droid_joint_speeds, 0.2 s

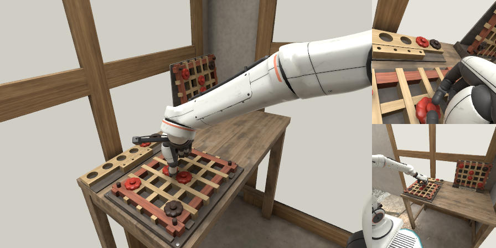R joints 7 4 118 -58 40 68, 611 -147 51, 8 -2 -100, 63 -77 6, 4, tips 24 47 155, 26 83 157, 9 62 95, -14 59 84, -31 57 76. Torso joints 342. Base. Camera 213 332 524, 50 -75 -44, -84 -53 -6

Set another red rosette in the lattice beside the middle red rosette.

[-0.01, 0.01, 0.00, -0.04, 0.04, 0.05, 0.99, 0.000, 0.000, 0.000, 0.000, 0.000, 0.000, 0.000, 0.000, 0.000, 0.000, 0.000, 0.000, 0.000, 0.000, 0.000, 0.000, 0.000, 0.000, 0.00]
